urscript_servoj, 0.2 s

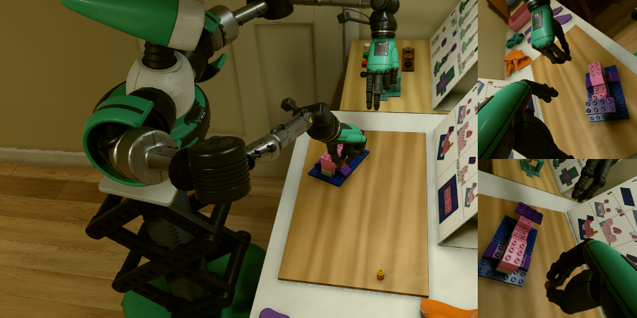R joints 123 32 -116 114 77 -39 40, 470 31 878, -1 0 -100, 63 78 0, 7, tips 14 35 124, 24 57 126, 6 57 125, -10 40 60, -21 40 54. L joints 102 59 -84 86 123 -79 -65, 532 234 941, 0 0 -100, 0 100 0, 96, tips 16 12 123, 24 -106 124, 6 -106 125, -10 -40 66, -21 -39 59. Torso joints 185. Base. Camera 578 -957 1743, -27 72 -64, 96 24 -14
servoj([2.1425, 0.5619, -2.0223, 1.9978, 1.3507, -0.6727, 0.6943]) # right
rq_move(236) # right
set_thumb([0.014, 0.035, 0.124]) # right
set_index([0.024, 0.057, 0.126]) # right
set_middle([0.006, 0.057, 0.125]) # right
set_ring([-0.010, 0.040, 0.060]) # right
set_little([-0.021, 0.040, 0.054]) # right
servoj([1.7787, 1.0358, -1.4715, 1.4941, 2.1510, -1.3864, -1.1388]) # left
rq_move(0) # left
set_thumb([0.016, 0.012, 0.123]) # left
set_index([0.024, -0.106, 0.124]) # left
set_middle([0.006, -0.106, 0.125]) # left
set_ring([-0.010, -0.040, 0.066]) # left
set_little([-0.021, -0.039, 0.059]) # left
set_torso([0.185])
set_base([0.000, 0.000, 0.0000])

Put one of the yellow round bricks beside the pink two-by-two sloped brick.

servoj([2.1354, 0.4755, -1.9743, 1.9973, 1.4428, -0.6563, 0.5751]) # right
rq_move(255) # right
set_thumb([0.017, 0.047, 0.120]) # right
set_index([0.022, 0.050, 0.123]) # right
set_middle([0.006, 0.052, 0.123]) # right
set_ring([-0.010, 0.041, 0.057]) # right
set_little([-0.021, 0.041, 0.052]) # right
servoj([1.7786, 1.0363, -1.4715, 1.4953, 2.1507, -1.3857, -1.1385]) # left
set_thumb([0.016, 0.013, 0.123]) # left
set_ring([-0.010, -0.041, 0.066]) # left
set_base([0.000, 0.000, -0.0001])
